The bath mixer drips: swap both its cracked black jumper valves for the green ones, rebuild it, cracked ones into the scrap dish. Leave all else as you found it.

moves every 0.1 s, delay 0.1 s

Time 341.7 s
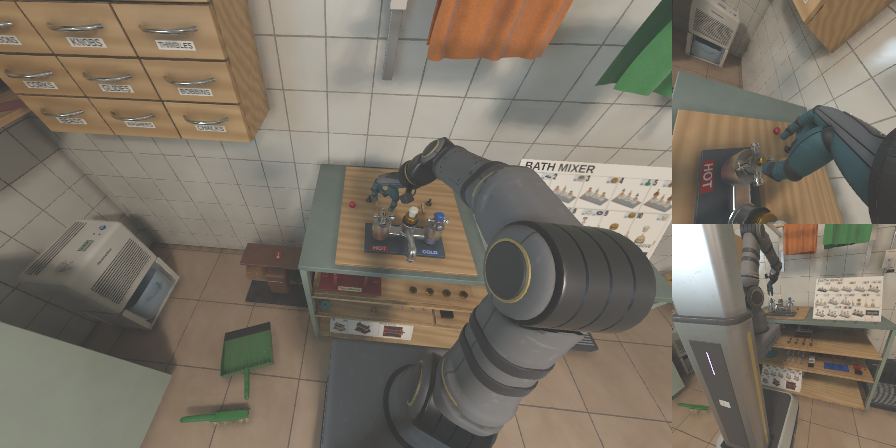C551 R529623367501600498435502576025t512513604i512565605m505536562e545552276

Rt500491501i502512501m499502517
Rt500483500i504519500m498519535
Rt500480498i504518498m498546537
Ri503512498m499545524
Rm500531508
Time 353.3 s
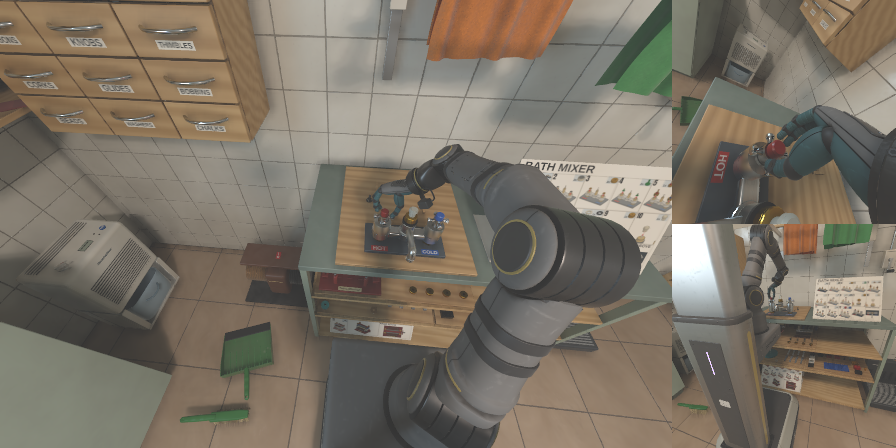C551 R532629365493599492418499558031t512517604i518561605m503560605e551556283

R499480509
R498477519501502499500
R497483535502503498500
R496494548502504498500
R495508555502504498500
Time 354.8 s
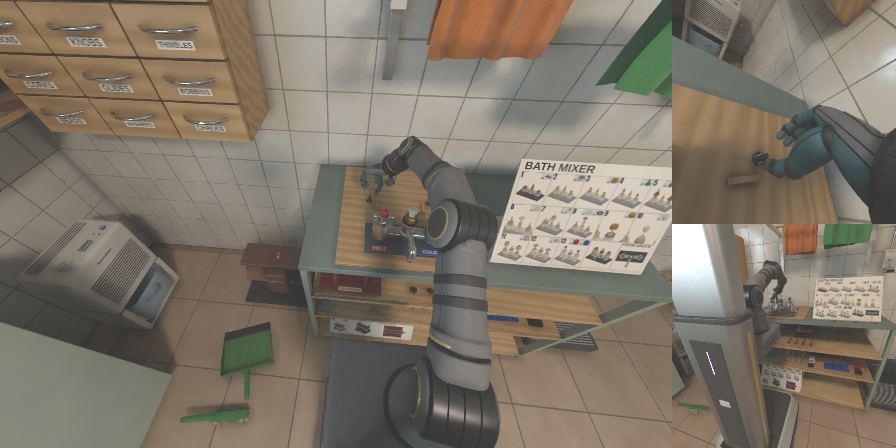C551 R527648407500600499426501568030t512518604i518561605m503561605e550585315

hold
hold
hold
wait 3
R501504500t500504500i500495500m500495500
R501509500
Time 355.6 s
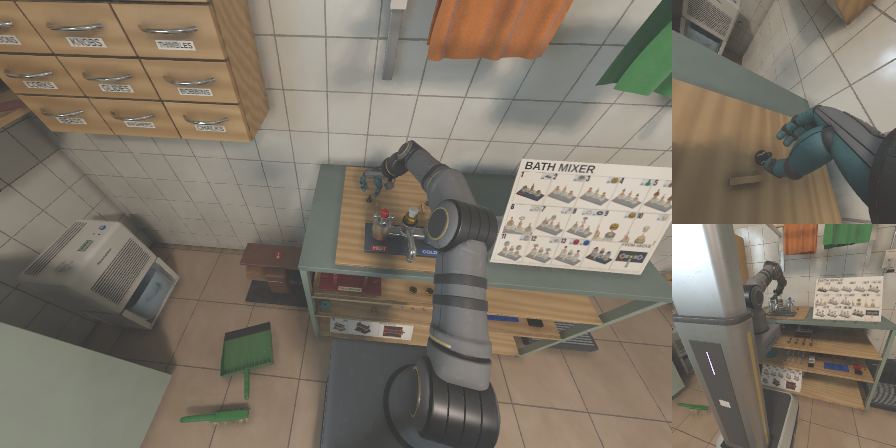C551 R527650407500600500427500568030t512518604i518560605m503560605e550586315

R501514500t500504500i500495500m500495500
R500514500t500504500i500495500m500495500
R500512500i500495500m500495500
R500509500t500503500i500495500m500495500
Rt500503500i500494500m500495500
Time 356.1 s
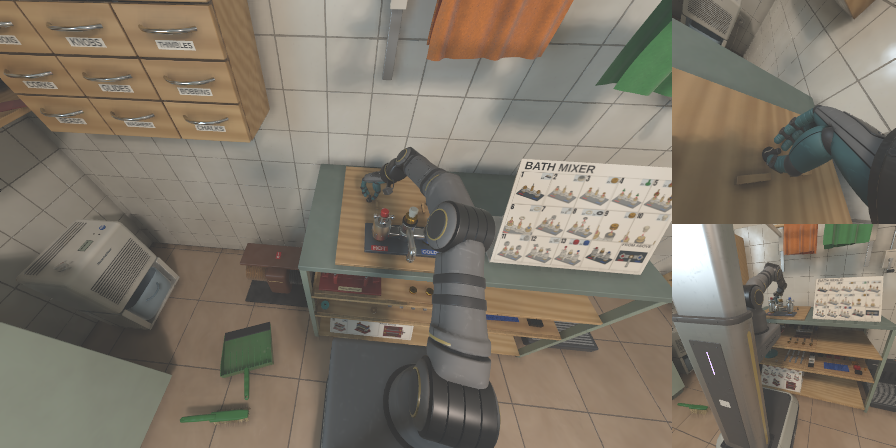C551 R527655407500600500427500568016t513523604i518552605m503552605e550588316

Rt500503500i500494500m500495500
Rt500504500i500494500m500495500
Rt500504501i500494500m500495500
Rt500504501m500495500
Rt500505500
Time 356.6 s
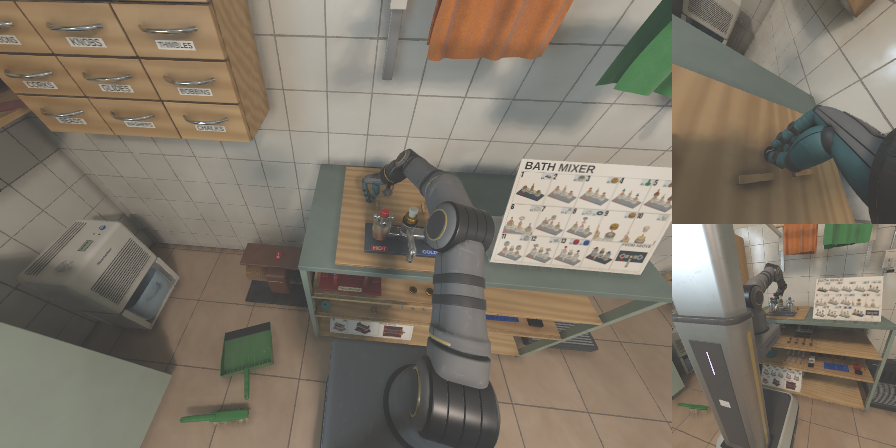C551 R527656407500600500427500568003t513528605i518544606m503545606e550588316

Ri499498499m501499499
R501499500t500506498i499495499m501498499
R501493499t501510496i499493497m501497498
R501485498500499500500t501510496m500496498
R501473494500496500500t501508498i500496499
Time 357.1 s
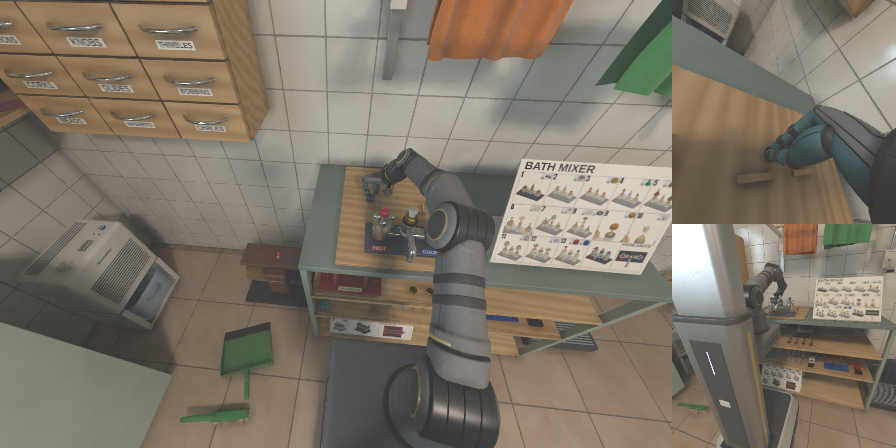C551 R527655407500600500427500568000t513531604i518539604m504544606e550588316

R502463488500493500500t501507498i500501500m500495497
R504454477500491500500t501508498i500499500m500495498
R505451467500490500500t501509497i500498499m501494498
R506452458499488500500t502510497i499497499
R507456452499488500500t502511496i499495498
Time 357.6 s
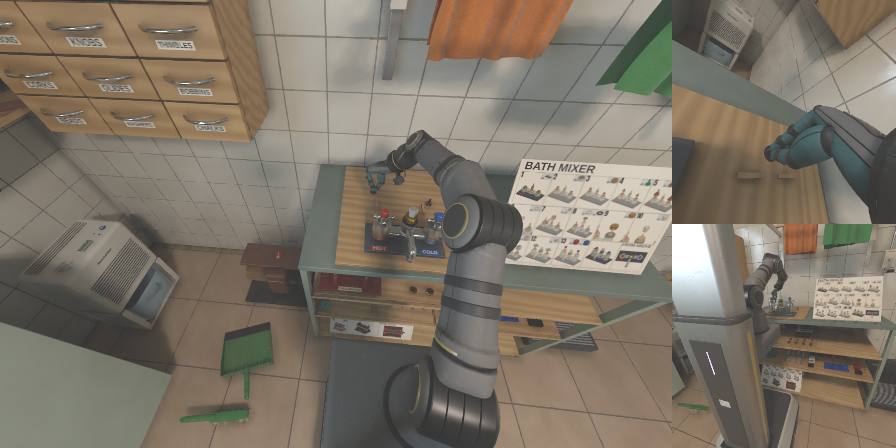C551 R529637398500600501419499559000t512532604i518538604m503544606e552578309

R508460447499488500500
R508464444499488500500
R508468442499488500500m500493497
R508472440499488500500
R508476438499488500500i499496498
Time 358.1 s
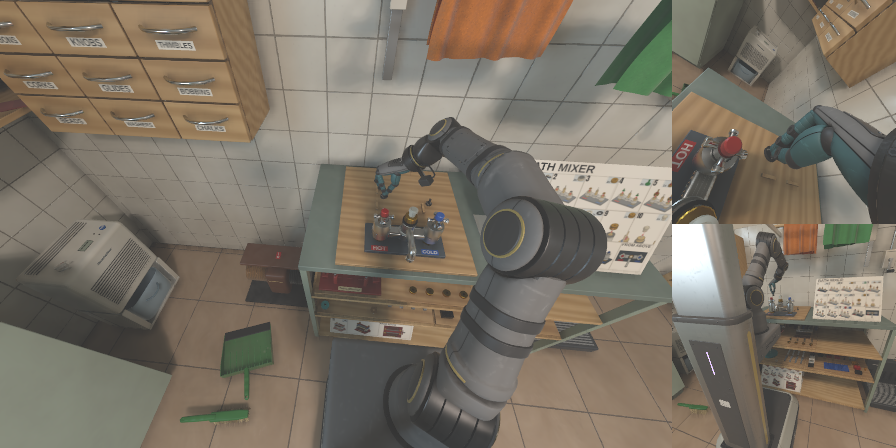C551 R532621374500600501410500543000t512535603i518537604m503543606e554561291

R509480437499487500500i499498499
R509487437499487500500t503508498
R509494439498488501500
R507506448498490501500i500495498
R506516460498491500500
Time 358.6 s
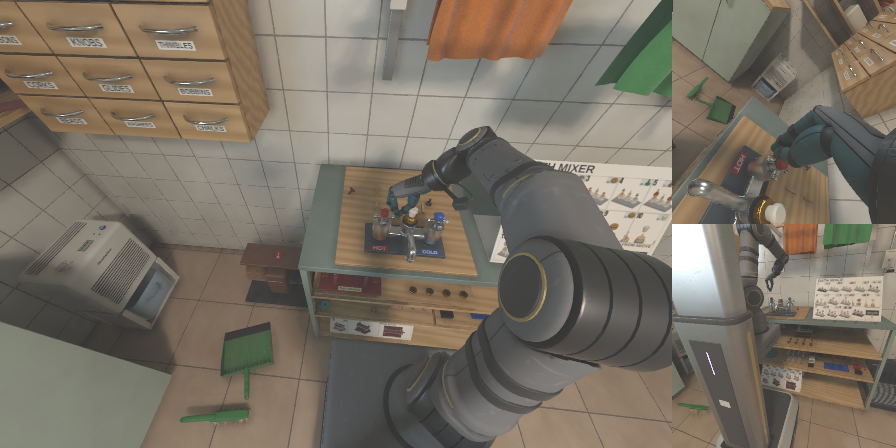C551 R535614347500600501403500526000t510536603i517539604m503541606e545551270

R504521477499494500500
R502519489499496500500t503501500i500499500m500499499
R501512497t502500500i500501500m500500499
Rt502500500
hold
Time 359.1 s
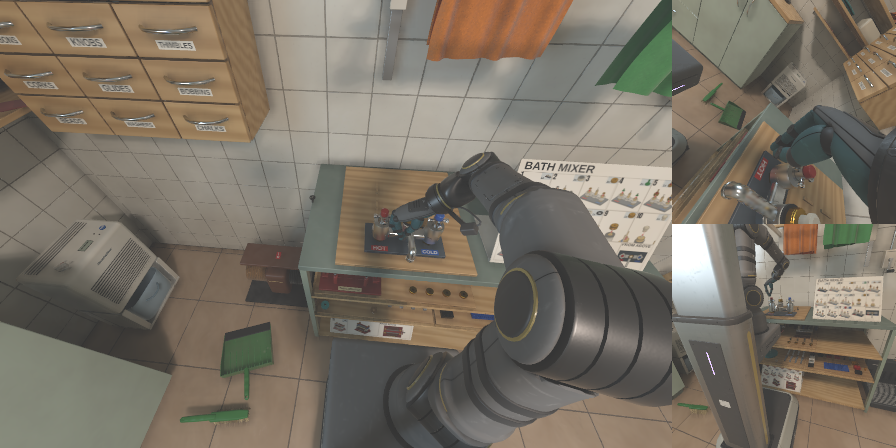C551 R536621338500600500402500519000t510535604i518539605m503542605e541550265

Rt502501499
Ri501501500m500498499
hold
hold
Ri500502501
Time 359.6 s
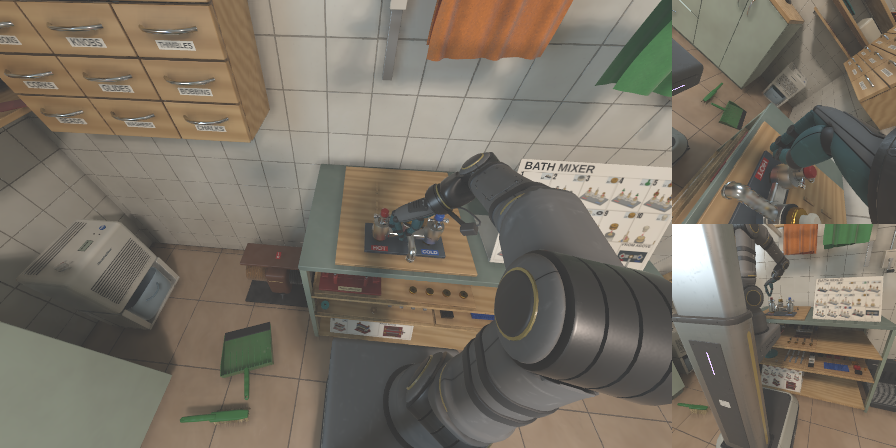C551 R536622338500600500402500519000t510535603i518538604m503541605e541550265

Rm501499500
hold
Rt501501500
hold
hold
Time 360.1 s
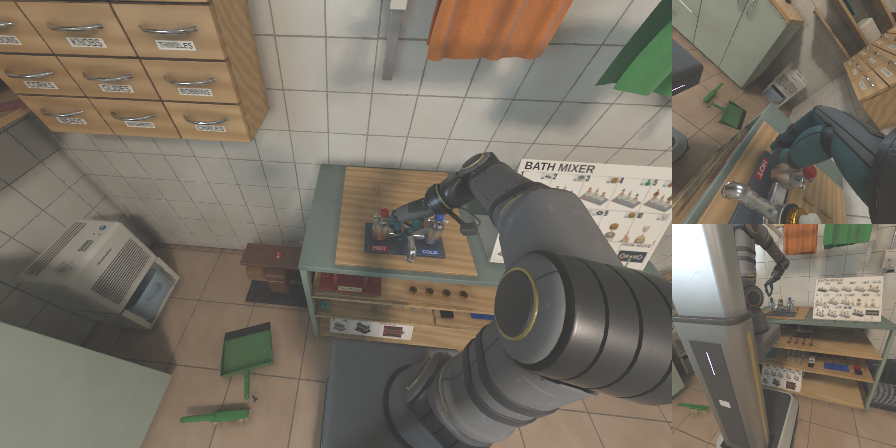C551 R536622338500600500402500519000t511535603i518540605m504542606e541550265

hold
hold
hold
hold
hold
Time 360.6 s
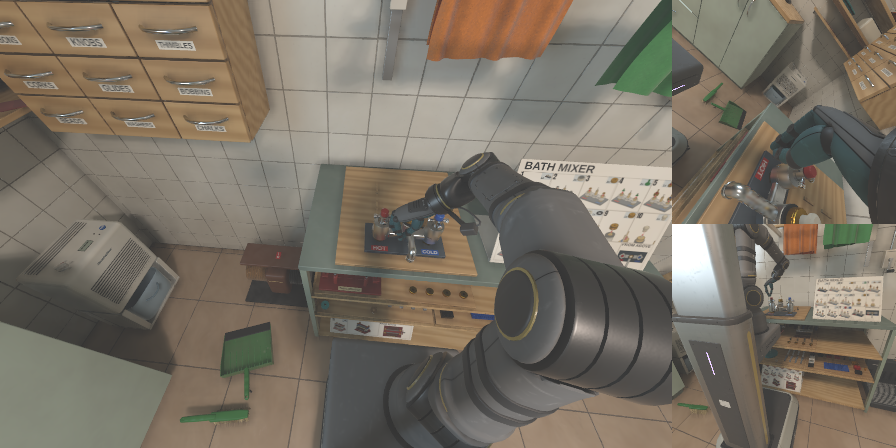C551 R536622338500600500402500519000t511535603i518540605m504542606e541550265

hold
hold
hold
hold
hold
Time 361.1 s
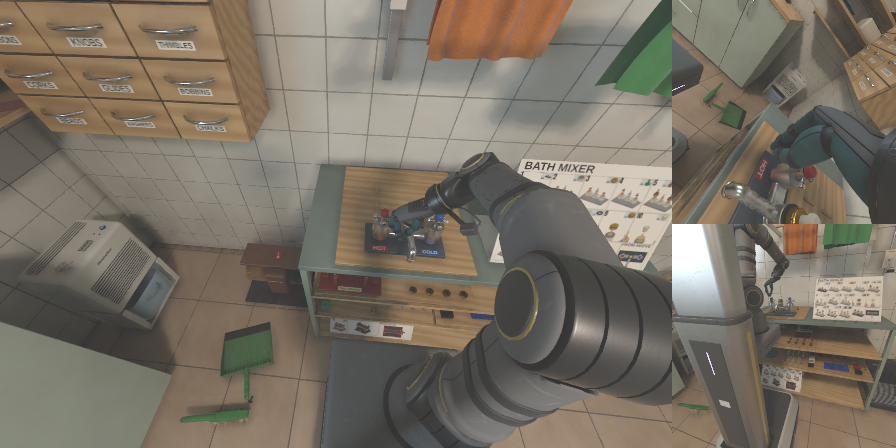C551 R536622338500600500402500519000t511535603i518540605m504542606e541550265

hold
hold
B500498500
B501494500
B501488500
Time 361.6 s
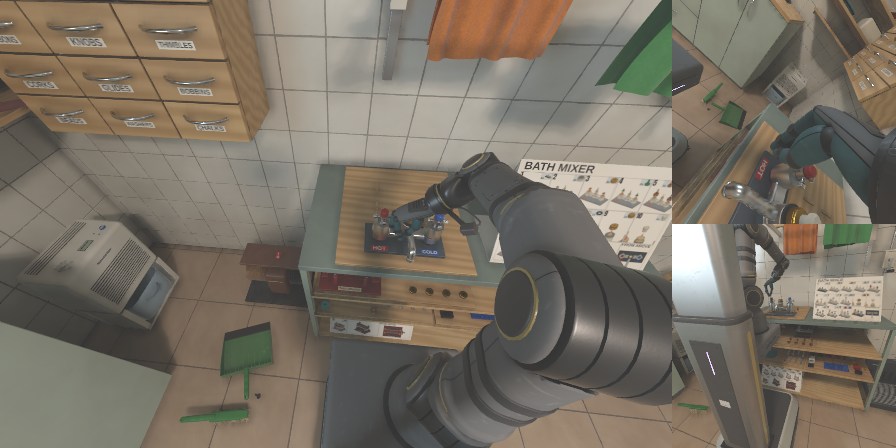C551 R536622338500600500402500519000t511535603i518540605m504542606e541550265

B502481500
B503475500
B503469501
B504464501
B504458500
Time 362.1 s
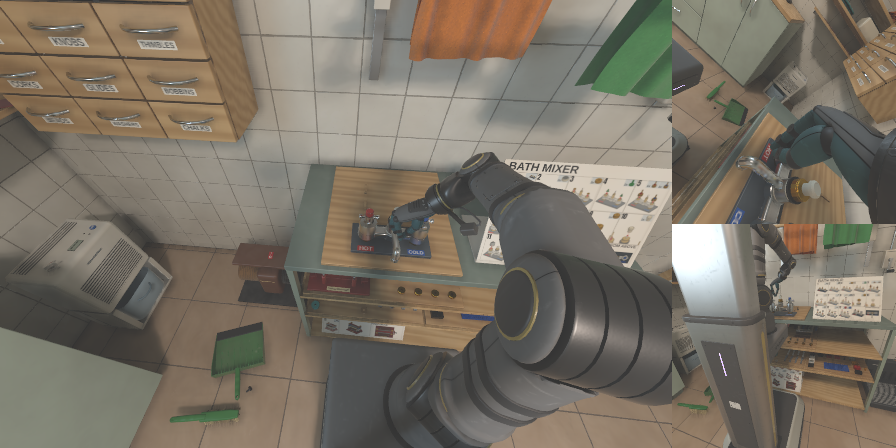C551 R536622338500600500402500519000t511535603i518540605m504542606e540550265

B505453500
B505448501
B506444501
B506440500
B507436500
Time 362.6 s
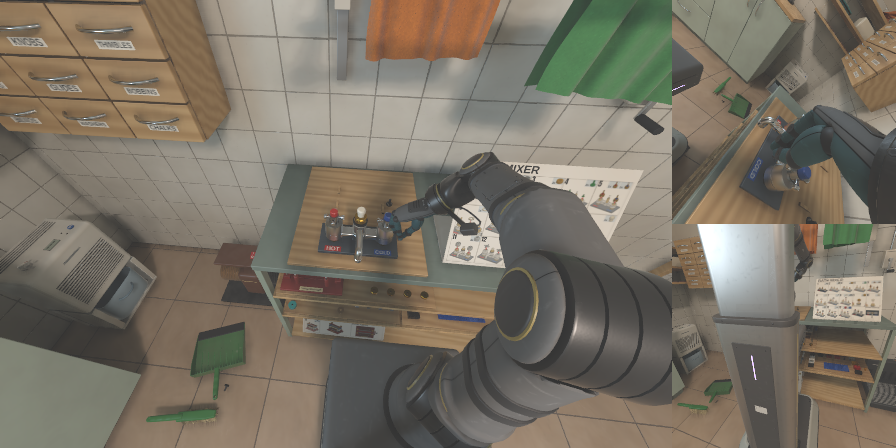C550 R536622338500600500402500519000t511535603i518540605m504542606e538550265

B507433501
B508430501
B508428501
B508426501
B508424501
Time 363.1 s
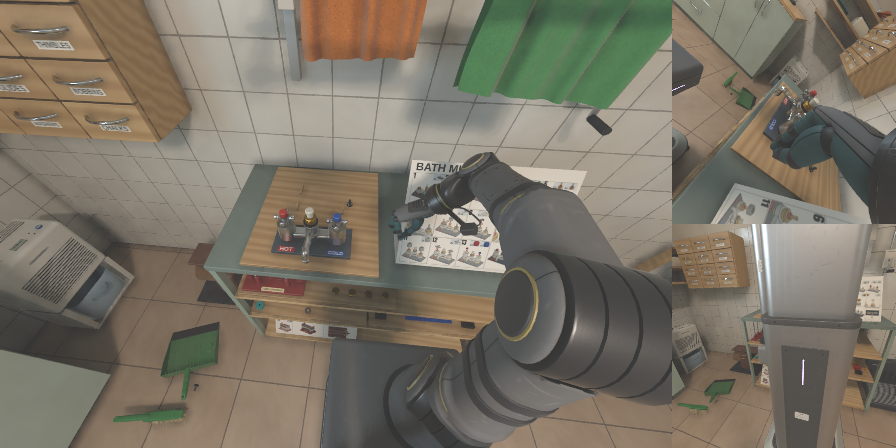C551 R536622338500600500402500519000t511535603i518540605m504542606e538550265

B508423501
B508423501
B508423501
Rt502501500 B508424501
B508425501
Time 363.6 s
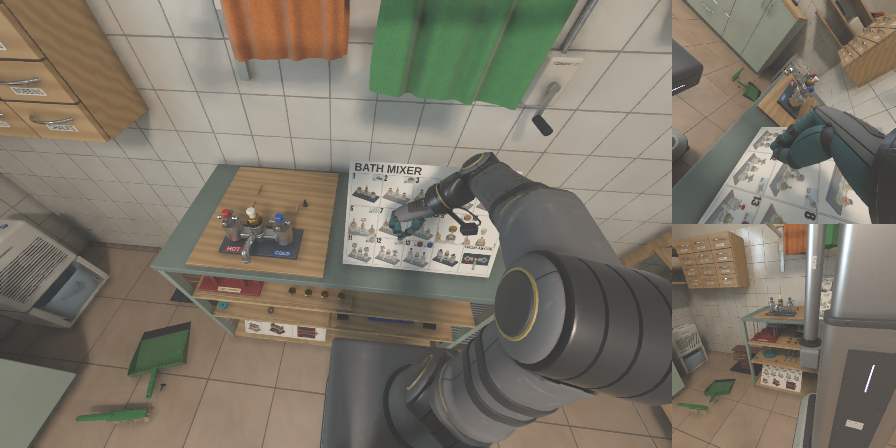C551 R536622338500600500402500519000t511535603i518540605m504542606e537550265

B508427500
B507428500
B507431501
B507434501
B507438501
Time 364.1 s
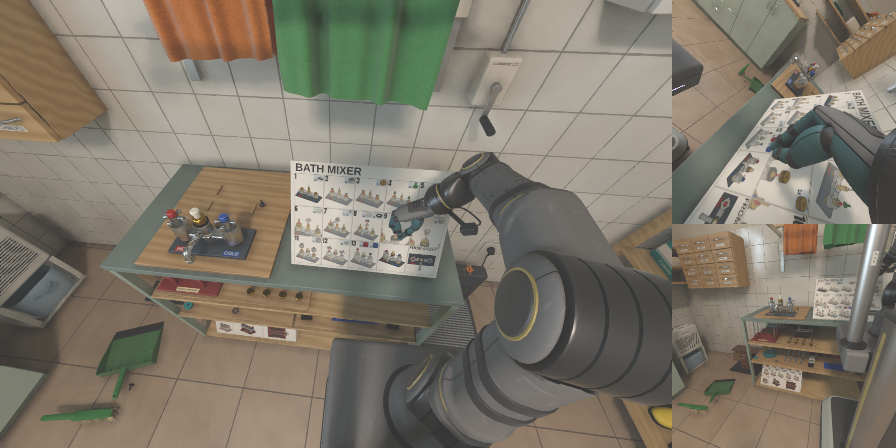C550 R536622338500600500402500519000t511535603i518541605m504542606e538550266

B506441501
B506445500
B505450500
B505456500
B504461501
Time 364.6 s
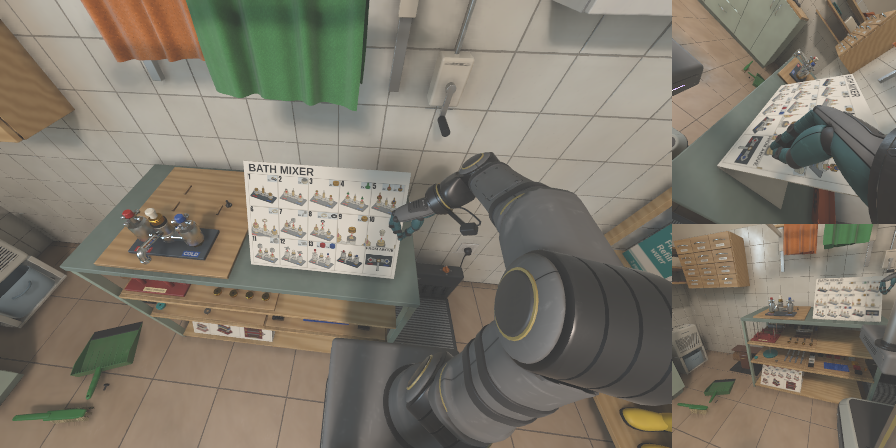C551 R536622338500600500402500519000t511535603i518541605m504542606e539550265

B504466501
B503471500
B502477500
B502483500
B501490500
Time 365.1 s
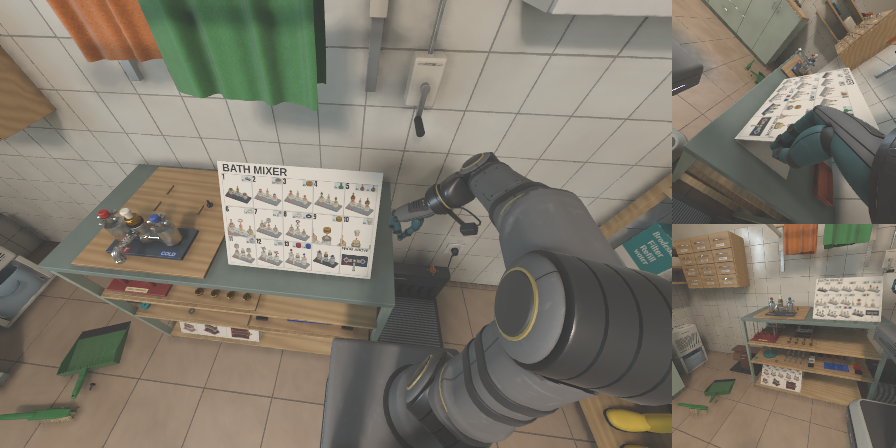C551 R536622338500600500402500519000t511535603i518541605m504542606e540550265

hold
hold
hold
hold
hold
R505500505501501501500
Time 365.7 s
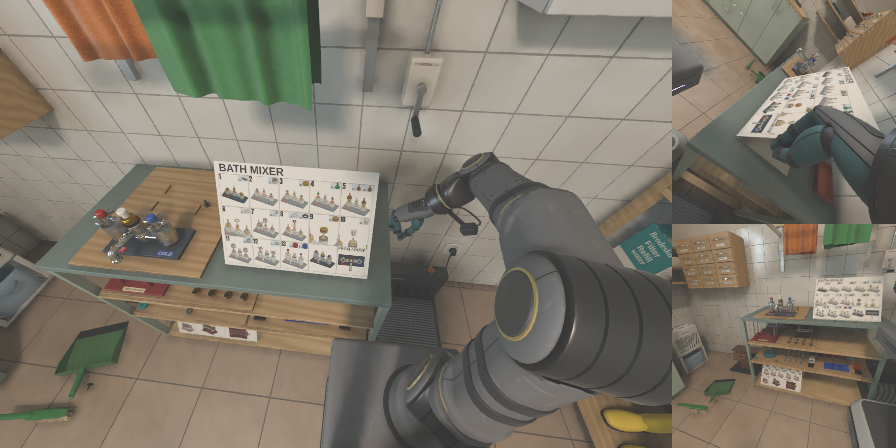C551 R536622338500600500402500519000t511535603i518541605m504542606e541550265

R512500510501502502500
R521500520502503503500
R529501529503505504500
R535501539505506506500
R539501547506508507500
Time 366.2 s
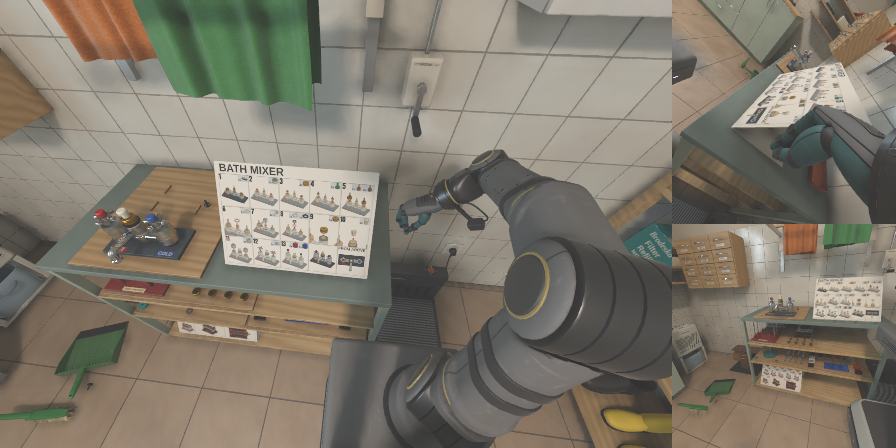C551 R542622344497600502402496522000t511535603i518541605m504542606e547551270

R539502553506508507500
R536503557506508507500
R530504559506508508500
R523505561506508508500
R513506564505508508500
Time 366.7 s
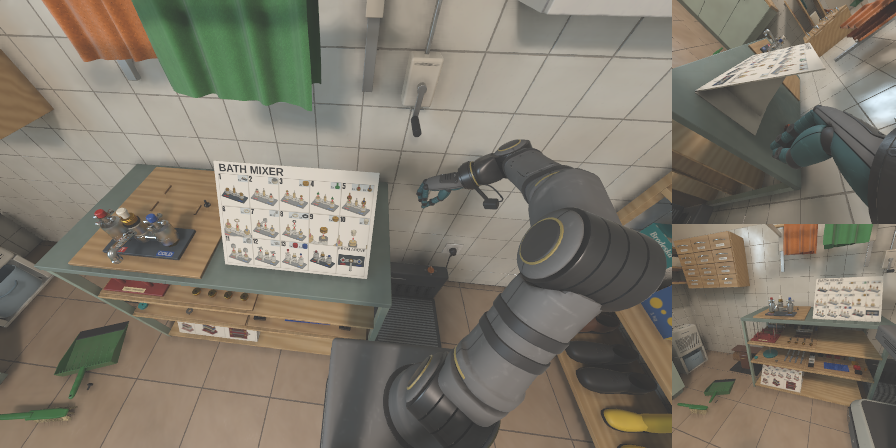C551 R558623367487598511407484532000t511535603i518541605m504542606e563561286

R504507565505508508500
R491509564505509508500
R480510561506509508500
R467512555506508509500
R459513550505508509500
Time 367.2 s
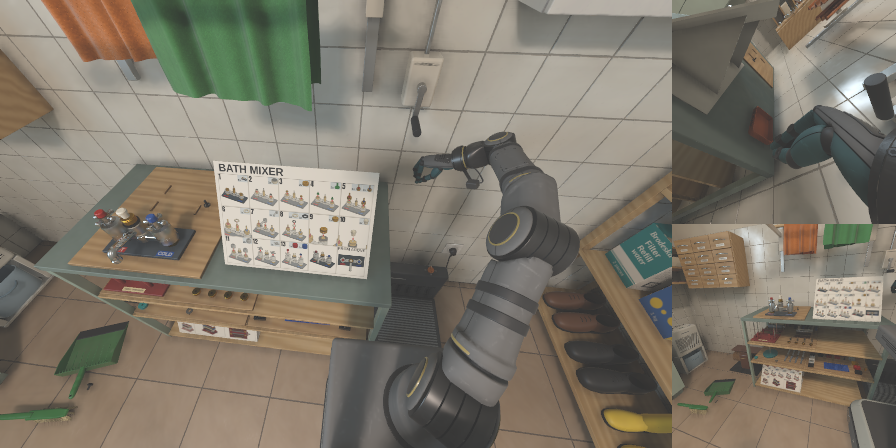C551 R559626396476595520414470542000t511535603i518541605m504542606e569581305

R452514543505508509500
R447514537505508509500
R443516530505508510500
R441518526504508510500
R441521521504507510500
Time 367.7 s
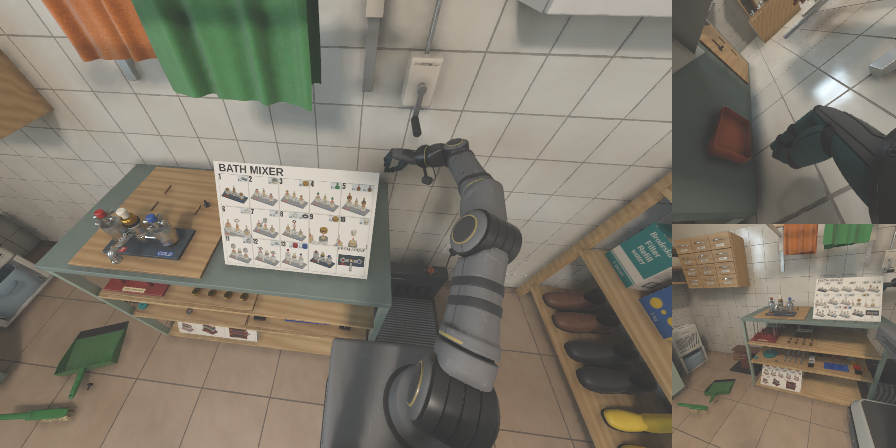C551 R538633415466589529425456549000t511535603i518541605m504542606e562593314

R442524517504507509500
R451527511503506509500
R461527507502505507500
R476525504502504506500
R487519501
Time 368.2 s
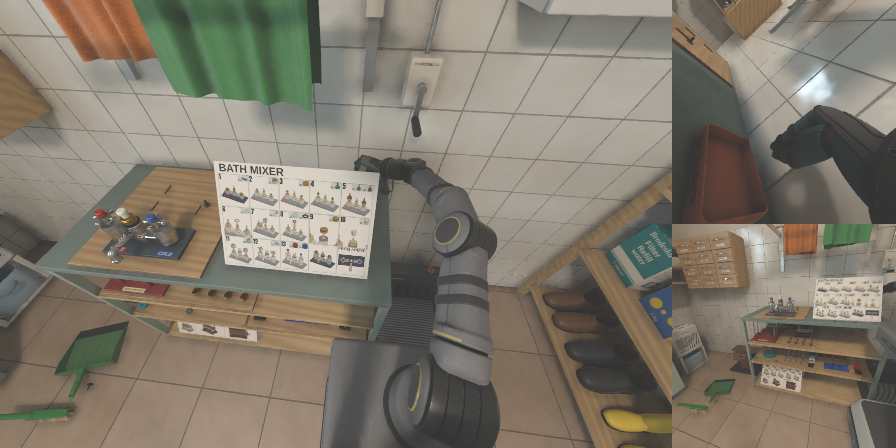C551 R515644422458583537437444553000t511535603i518541605m504542606e557599318

R496511500t501501500
R499504500
R500501500
Rt501501499
hold
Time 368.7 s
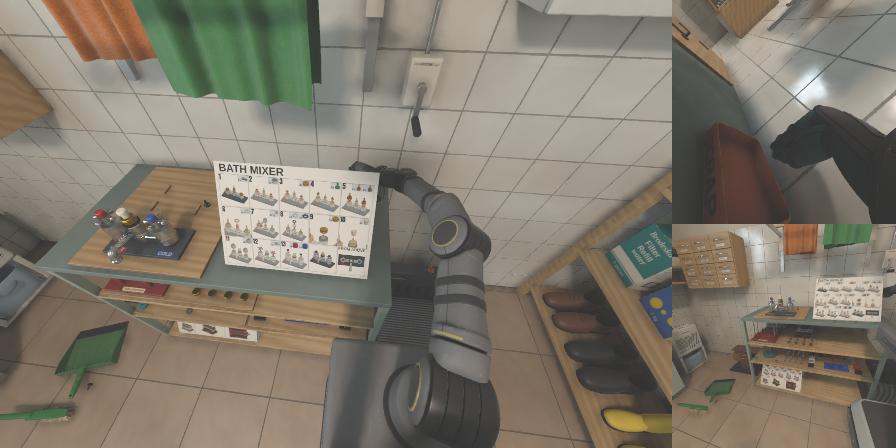C551 R511649423456581539439441554000t511535603i518541605m504542606e557602319

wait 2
R503493499t501499500i501502500m500501499
R507486499499499498500t501490501i501512502m500510500
R518478497499498496500t501481502i501522502m500517501
R529474495498496494500t501479501i500524500m500518500
R543472491498495493500t500486500i499517498m500515499
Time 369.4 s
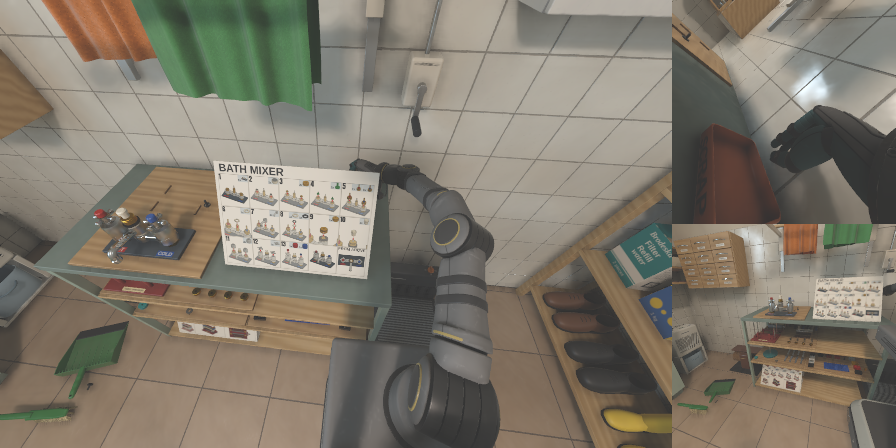C551 R514645423458582538438443554011t512526604i519550607m504550606e557599318

R551472486497494491500m500509499
R556474481497493491500t500498500m500505500
R558476478496493491500t501500500i499500499
R557478473496493491500i499499500
R554479468496493491500
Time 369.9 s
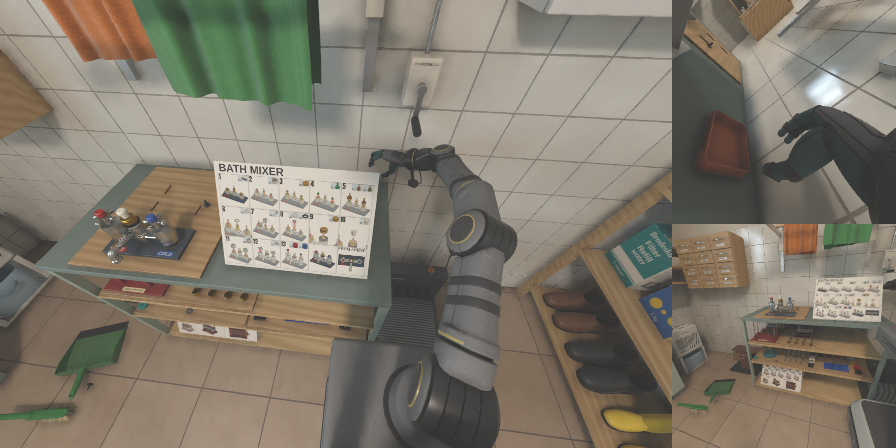C551 R536634416465588531426454549040t512513604i518566605m504566605e562593314

R550480462496492491500
R545482456496492491500
R537483449495492491500
R528483443495492491500
R516485439495492492500
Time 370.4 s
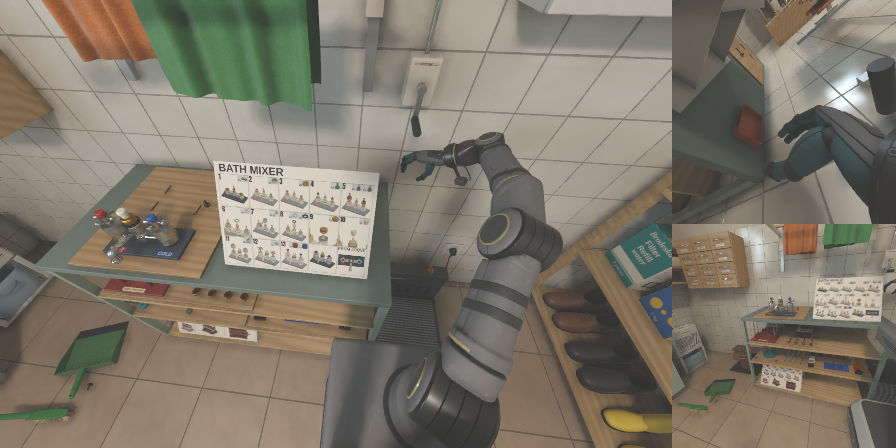C551 R558625398475594523416468543040t513513604i517565605m504566605e569582305

R505488436495492492500
R492490436494492492500
R483492436494492492500
R474494439494492492500
R469496441494491492500
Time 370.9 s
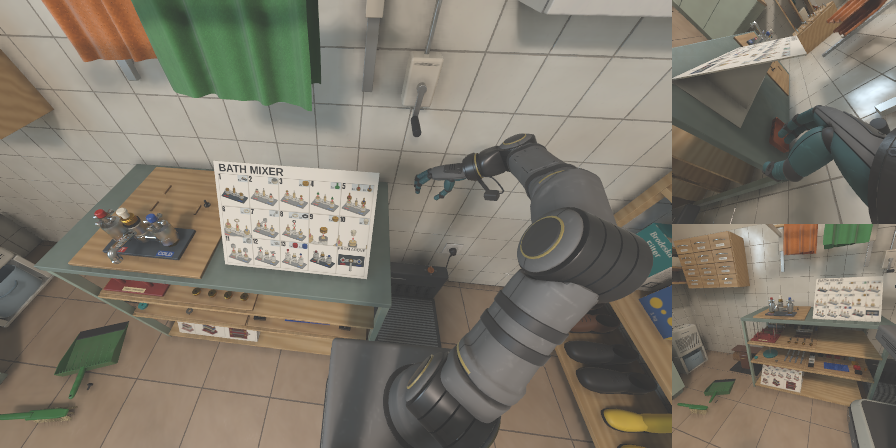C551 R560620370486598514408482535040t513513604i517565605m504566605e565562286

R463498444494491493500
R460500448494491493500
R462503455494493494500
R466504464494494495500
R474506475495495496500
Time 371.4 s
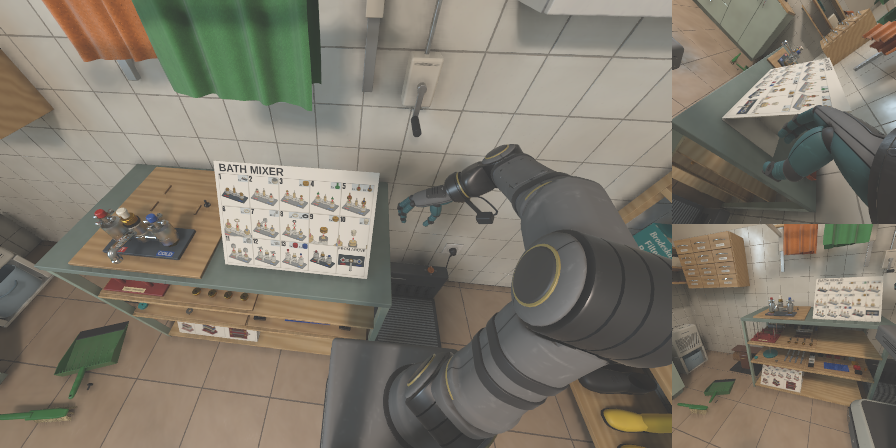C551 R544619346496600505403495525040t513513604i517565605m504566605e547551270

R482506484
R491505492
R497502496499499500500
hold
R500500500
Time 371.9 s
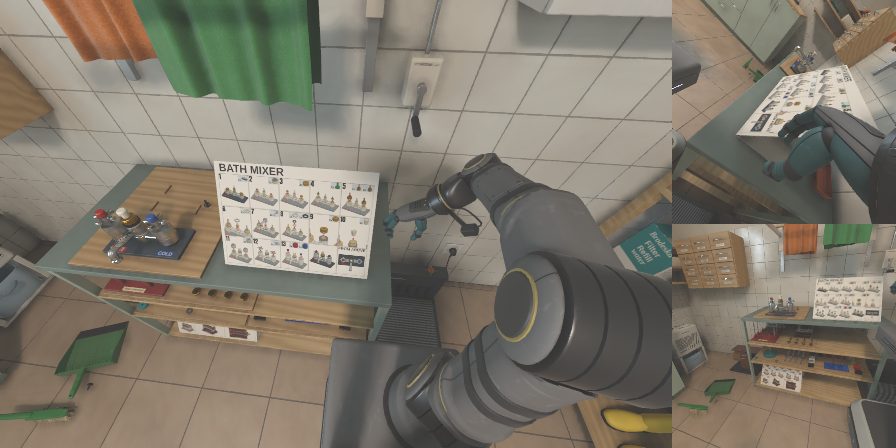C551 R537622338500600500402500521040t513513604i517565605m504566605e541550265

R500500501
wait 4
R500499501
hold
hold
R501500501
hold
B500501500
B498506500
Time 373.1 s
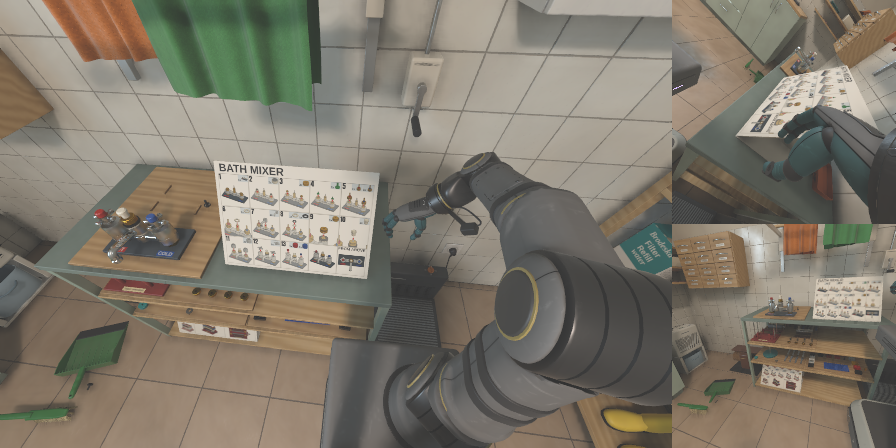C551 R537621338500600500402500520040t513513604i517565605m504566605e541550265

B497513500
B495520500
B493526500
B491533500
B489540500
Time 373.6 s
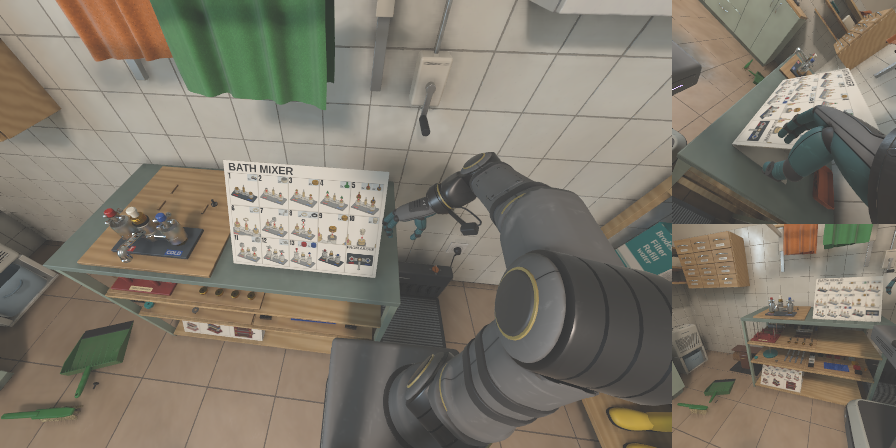C551 R537621338500600500402500520040t513513604i517565605m504566605e541550265

B488546499
B487550499
B485555500
B484560500
B483564500
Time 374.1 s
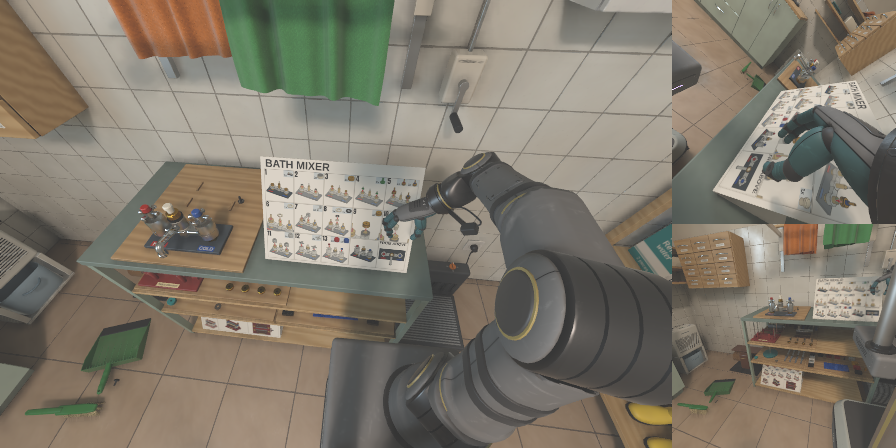C551 R537621338500600500402500520040t513513604i517565605m504566605e541550265

B482567499
B481570499
B481572500
B481573500
B481573499
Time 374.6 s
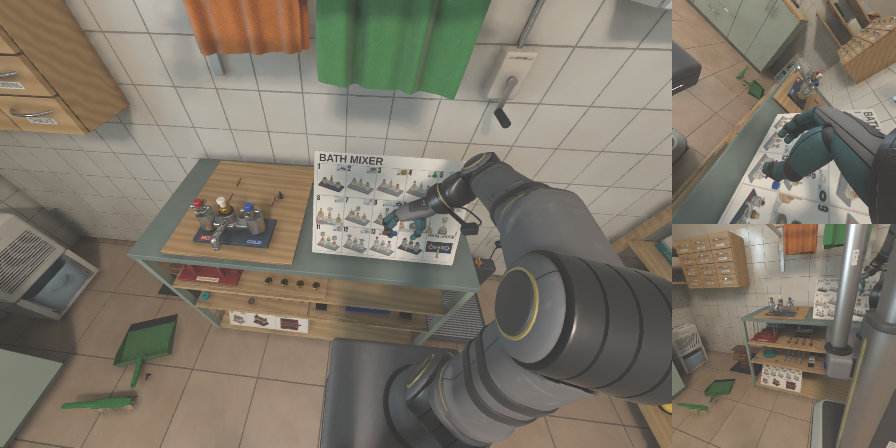C551 R537621338500600500402500520040t513513604i517565605m504566605e541550266

B481574499
B481573500
B481571500
B481569500
B482567499
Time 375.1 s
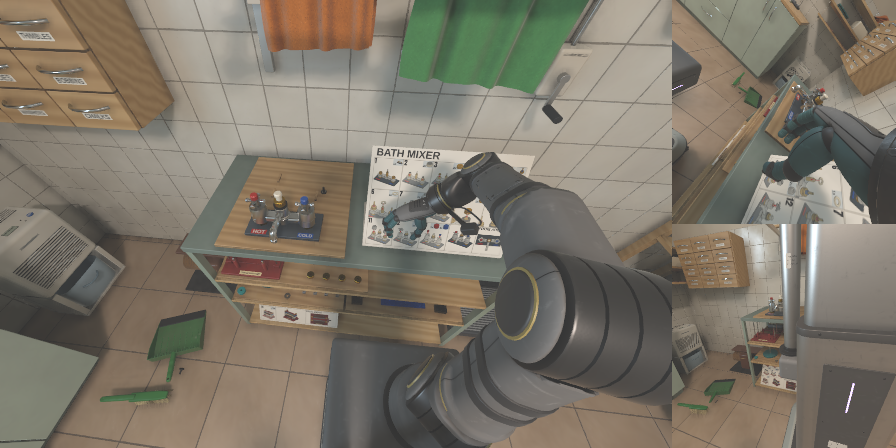C551 R537621338500600500402500520040t513513604i517565605m504566605e542550265

B483563499
B485559500
B486555500
B487550500
B488544499
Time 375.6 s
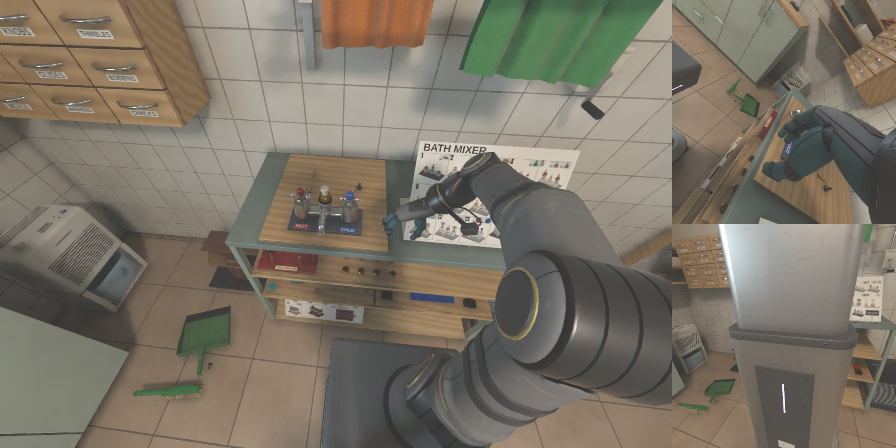C551 R537621338500600500402500520040t513513604i517565605m504566605e542550265

B490538500
B491532500
B493526500
B495519500
B497512500
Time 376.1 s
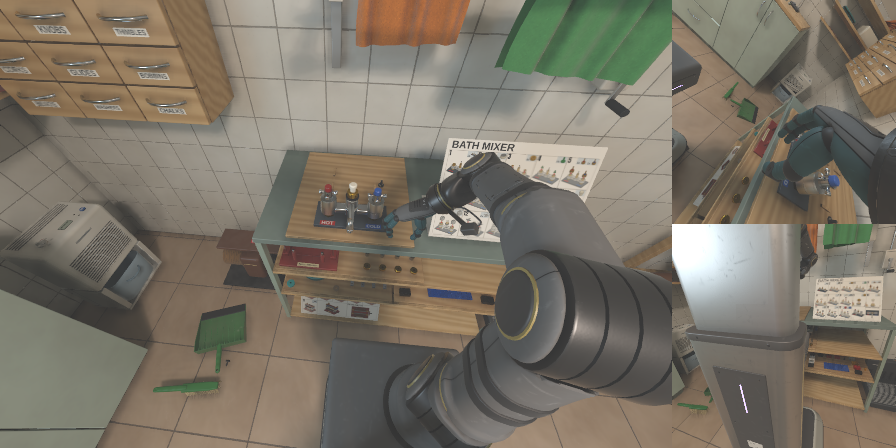C550 R537621338500600500402500520040t513513604i517565605m504566605e542550266

hold
B501501503
B503501510
B505503518
B508504525
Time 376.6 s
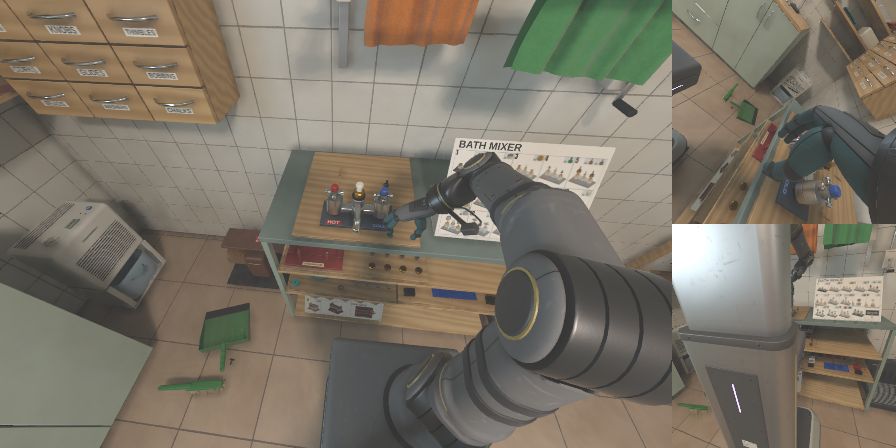C550 R537621338500600500402500520040t513513604i517565605m504566605e541550266

B510505533
B512506540
B513508546
B515509553
B517510559
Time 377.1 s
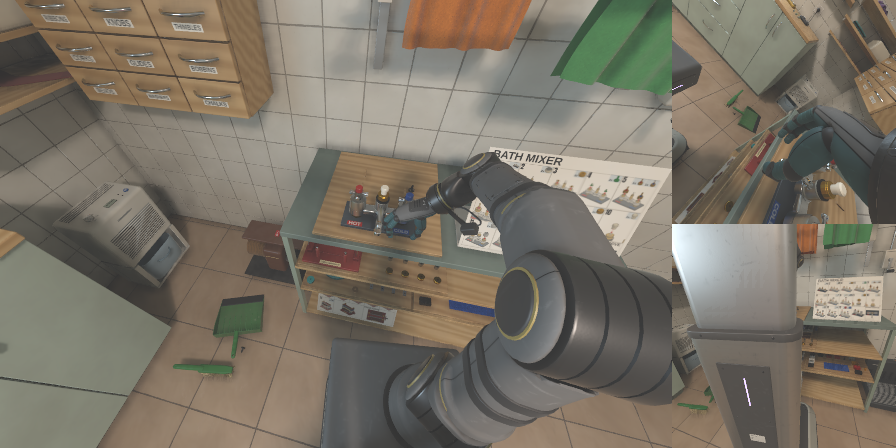C551 R537621338500600500402500520040t513513604i517565605m504566605e541550266

B519511564
B520512569
B522513574
B523513578
B523514581
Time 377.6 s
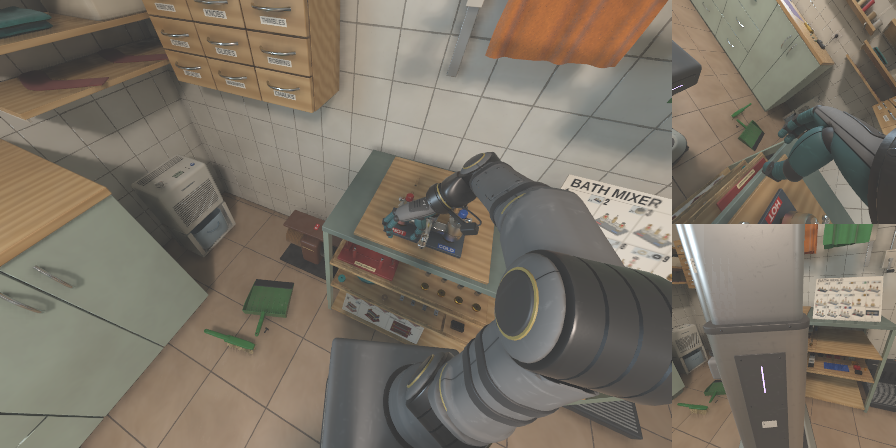C550 R537621338500600500402500520040t513513604i517565605m504566605e541550266

B524515584
B525515586
B525515588
B525516588
B525516588
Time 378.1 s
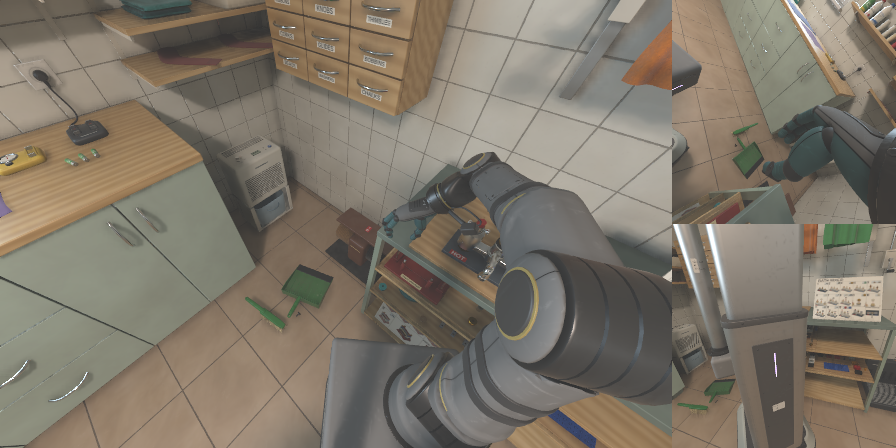C551 R537621338500600500402500520040t513513604i517565605m504566605e541550265

B525515588
B525515587
B524515584
B524514581
B523513578
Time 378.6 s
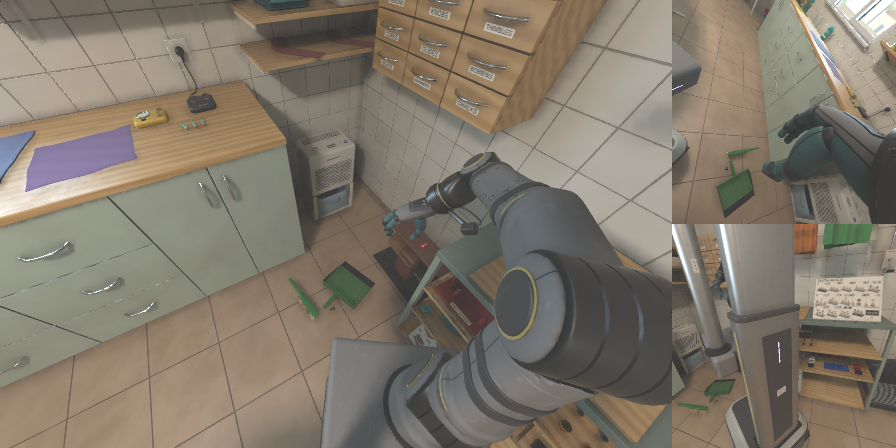C551 R537621338500600500402500520040t513513604i517565605m504566605e541550265

B521513575
B520513570
B519511565
B518510560
B516509554
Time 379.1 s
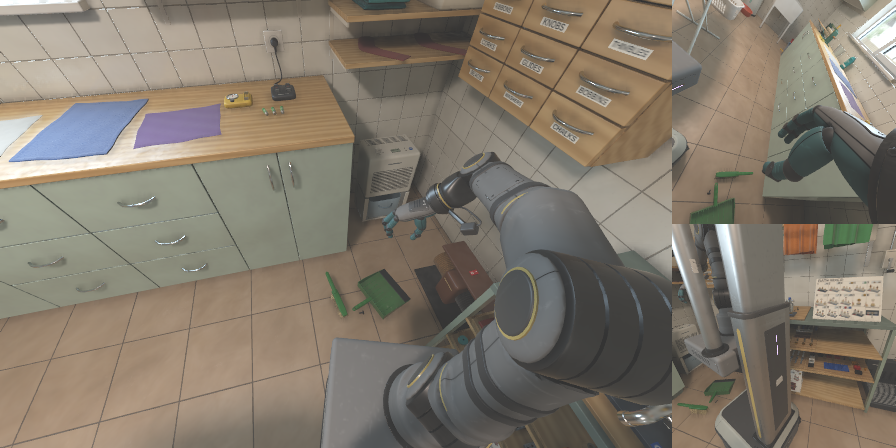C551 R537621338500600500402500520040t513513604i517565605m504566605e542550265

B514508547
B511507541
B509505534
B508504526
B506503519
